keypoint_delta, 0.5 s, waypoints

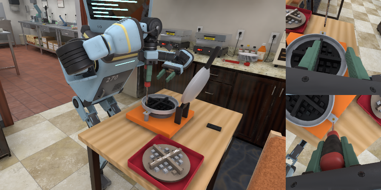R 33 254 731, 1 100 0, 23 0 -97, 29. L 125 312 889, -59 38 -71, -77 0 64, 49. Base. Camera 520, 2 42 91, 100 -5 0

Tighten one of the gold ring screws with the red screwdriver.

R503509499506500473493500529 L500500500 B500500500
